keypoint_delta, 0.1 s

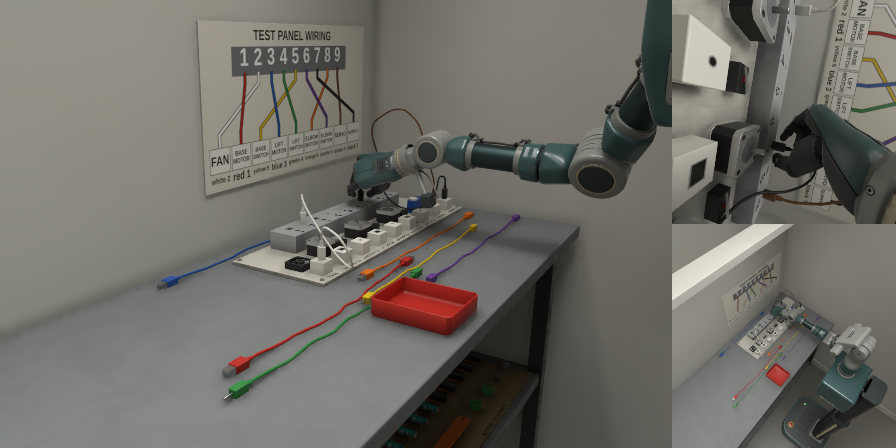R 62 335 1407, -20 58 79, -98 -4 -21, 11, tips 14 28 124, 15 66 125, 7 42 66, -10 41 60, -22 41 54. Base. Camera 399, 0 28 96, 100 -1 0

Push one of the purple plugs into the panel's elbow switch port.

R500497495496499498505500500t501500500i500500500m500500503r500500502l501499504 B500500500
